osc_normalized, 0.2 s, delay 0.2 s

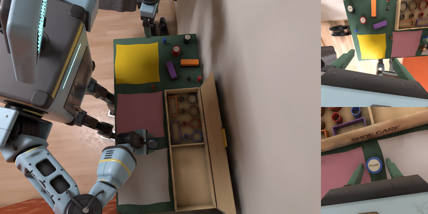R 426 -161 44, 40 12 -91, 29 -96 1, 63. L 334 274 370, 0 0 -100, 0 -100 0, 110. Base. Camera 491 -236 1039, -6 26 -96, 97 23 0

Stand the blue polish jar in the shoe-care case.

[-0.001, -0.003, -0.005, 0.000, 0.000, 0.000, -0.14, 0.000, 0.000, 0.000, 0.000, 0.000, 0.000, -1.00, 0.000, 0.000, 0.000]
